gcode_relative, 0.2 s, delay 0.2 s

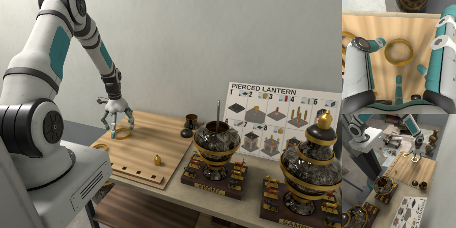R 593 186 64, -1 -1 -100, 59 -81 0, 102, tips 0 -60 147, 110 -35 132, 34 47 146, -35 47 146, -111 -36 131. Base. Camera -187 -435 641, 80 36 -48, 38 -92 -5

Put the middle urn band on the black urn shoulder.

G91 G1 X-0.3 Y0.1 Z-0.6 A0.0 B0.0 C0.0 S102.1
